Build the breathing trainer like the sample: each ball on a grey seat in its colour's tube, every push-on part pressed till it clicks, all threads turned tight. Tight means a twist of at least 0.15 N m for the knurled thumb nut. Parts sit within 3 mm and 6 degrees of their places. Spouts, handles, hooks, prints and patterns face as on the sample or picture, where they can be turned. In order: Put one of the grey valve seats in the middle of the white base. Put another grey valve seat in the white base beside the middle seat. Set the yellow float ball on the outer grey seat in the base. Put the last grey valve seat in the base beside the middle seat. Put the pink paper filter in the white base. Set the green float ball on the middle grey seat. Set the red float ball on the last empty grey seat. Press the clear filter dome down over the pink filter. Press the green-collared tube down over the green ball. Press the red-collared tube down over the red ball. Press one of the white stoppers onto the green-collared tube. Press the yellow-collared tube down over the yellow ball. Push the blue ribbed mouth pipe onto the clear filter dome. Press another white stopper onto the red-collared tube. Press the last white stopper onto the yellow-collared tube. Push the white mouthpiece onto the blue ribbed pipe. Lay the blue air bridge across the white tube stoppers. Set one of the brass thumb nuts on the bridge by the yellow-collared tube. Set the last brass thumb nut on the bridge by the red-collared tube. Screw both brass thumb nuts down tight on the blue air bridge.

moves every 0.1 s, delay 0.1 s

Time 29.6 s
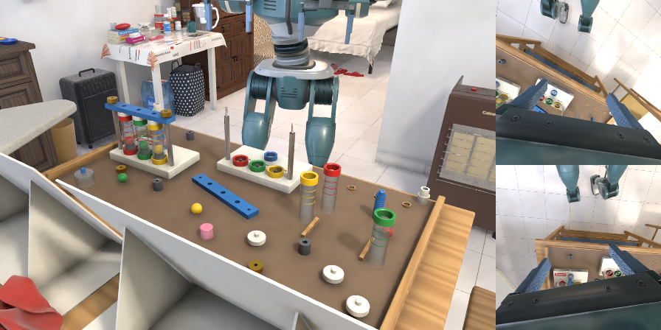C528 R485552560500600500597500474110e417508591 L549554524500600501597500474110e623511530

hold
B502502499
B507506495
B513511489
B520517483
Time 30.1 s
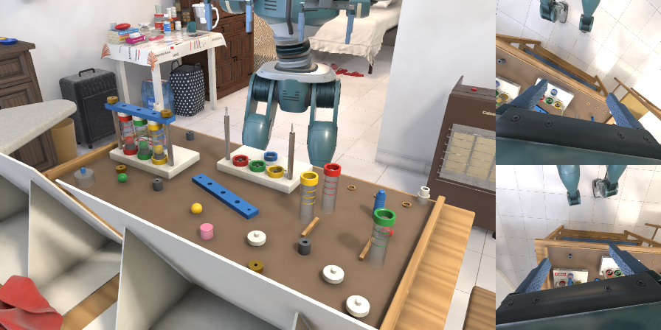C528 R485551558500600500596500473110e418508590 L549554522500600500596500473110e623511528

B527522479
B532526475
B536529472
B539532469
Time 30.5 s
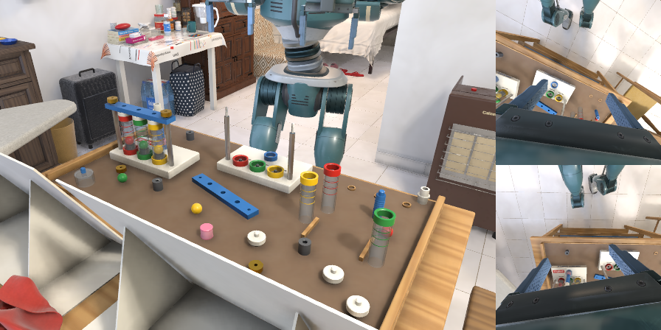C528 R487552548500600500594500466110e421508585 L548554506500600500594500466110e623511510

B542533467
B543534466
B542534466
B541533467
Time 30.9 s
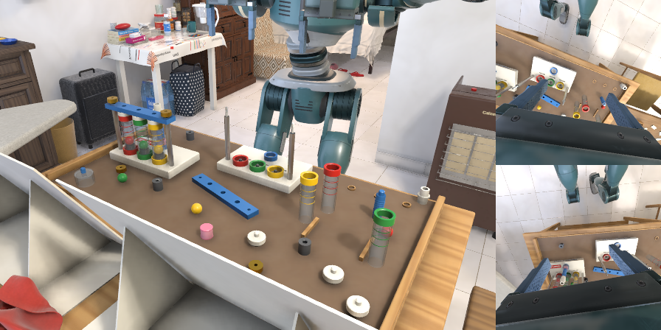C528 R488552534500600500591500458110e427508576 L546554487500600500591500458110e619511482

B539531469
B535528472
B530525476
B525521480
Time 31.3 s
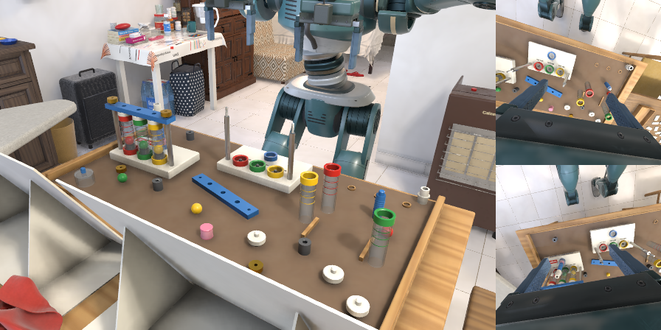C528 R488552519501600500587500450110e431508566 L541554467500600501587500450110e614511454

B520516484
B513511489
B506505495
hold
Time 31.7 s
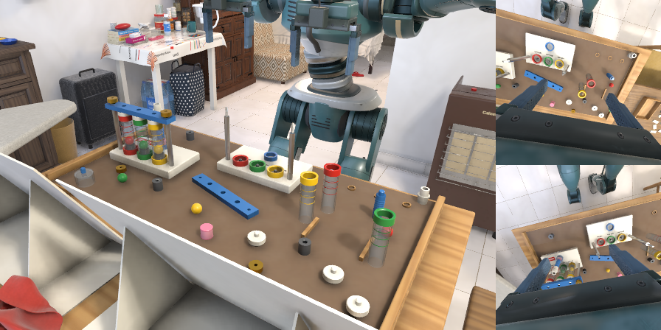C528 R487552510501600500584500445110e433508561 L537554456501600501584500445110e610511440

hold
hold
hold
hold
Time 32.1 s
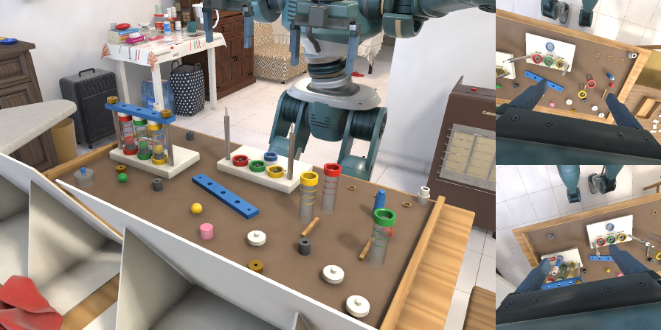C528 R487552511501600500584500445110e433508561 L537554456500600500584500445110e609511440

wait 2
R500503500e500503500 L500503500e500503500
R500510500e500510500 L500510500e500510500
R500518500e500518500 L500518500e500518500
R500524500e500523500 L500524500e500523500
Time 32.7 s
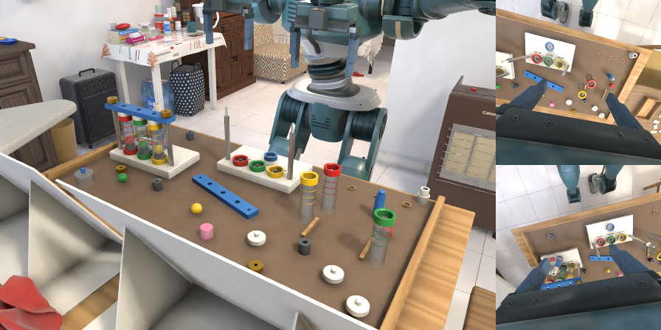C528 R487554511500600500584500445110e433510561 L537556456500600500584500445110e609513440

R500527500e499525500 L500527500e500525500
R500525500e500523500 L500525500e500523500
R500523500e500522500 L500523500e500522500
R500519500e500521500 L500519500e500521500
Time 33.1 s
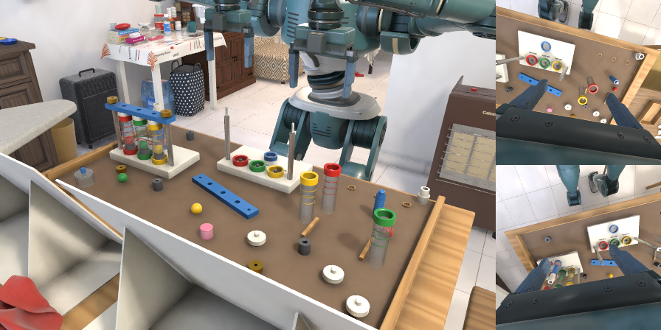C528 R487565511501600500584500445110e432520561 L537567456500600500584500445110e610523440

R500513500e501517500 L500513500e500517500
hold
hold
hold
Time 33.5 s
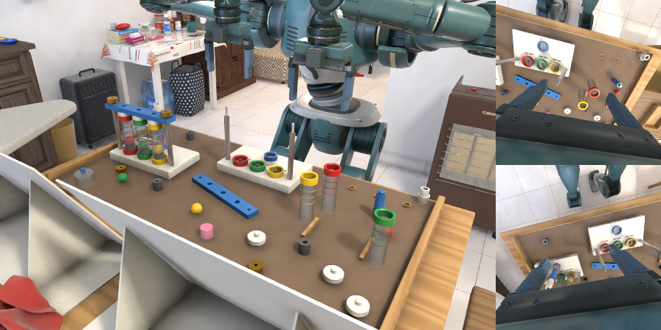C528 R487571511500600500584500445110e433527561 L537573456501600501584500445110e609530440

hold
hold
R491500489500501500460 L498507487498496501460
R481499477500502500460 L495514473497491502460
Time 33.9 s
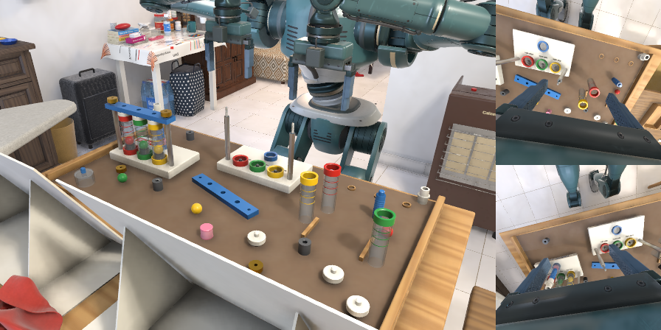C528 R487570510500600500584500445110e433527561 L537573456500600500584500446109e609530440

R473498467501503501460 L493520462496487503460
R469498461500503501460 L492522455494485504460
R467498458500504500460e505499484 L492524451493483503460
R465497457500504500460 L491524450492483502460
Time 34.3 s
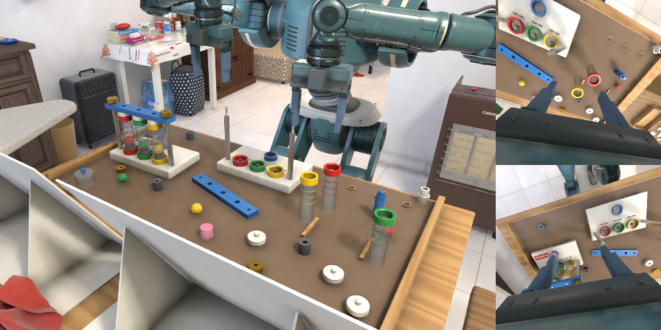C528 R475569495500600501581500442076e433529557 L534582438497600492593500464073e611534439

R465497456499504501466 L490525450492483502500
R465498456499504501500 L490525451492483502500
R465498456500504500500 L491527452492483502500
R466501457500503500500 L491529454492483501500
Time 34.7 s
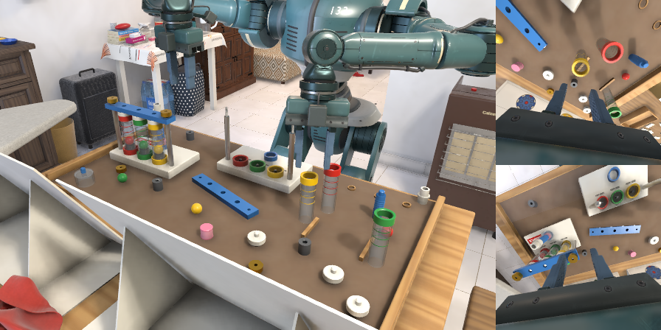C528 R460568476501600501577500437040e437528547 L530593417498598480599500489038e607539438

R469511460499503501500 L492536460492484500500
R472524464499504501500 L493541470492484500500
R480539475499504501500 L496540482493486500500
R489549486499504501500 L498533492494490500500e487511501
